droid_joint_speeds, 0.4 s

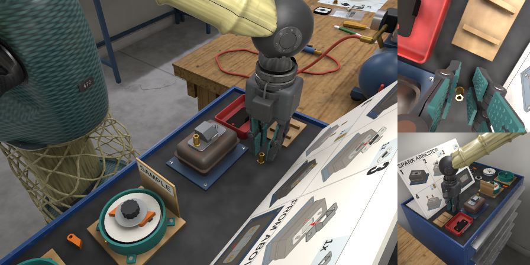R joints 143 10 25 90 -25 -61 125, 799 -100 30, 1 1 -100, 99 -11 1, 20. Torso joints 484. Camera 894 -516 438, -38 64 -67, 88 47 -5

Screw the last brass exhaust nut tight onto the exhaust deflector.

[0.00, 0.00, 0.00, 0.00, 0.00, 0.00, 0.00, 0.98, 0.000]
